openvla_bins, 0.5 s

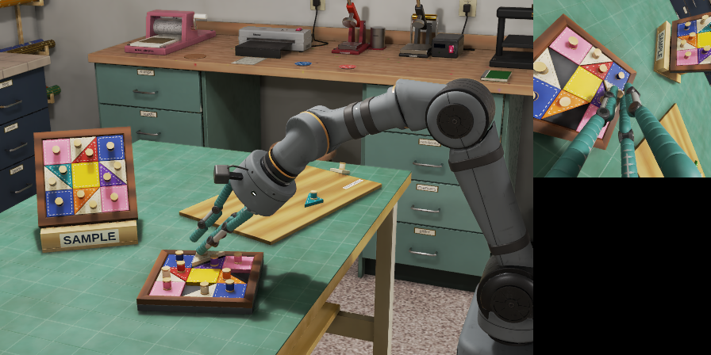R -113 114 1413, -64 62 45, -71 -71 -2, 16. Camera 641, -2 -94 -34

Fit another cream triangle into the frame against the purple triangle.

127 134 131 128 128 127 0
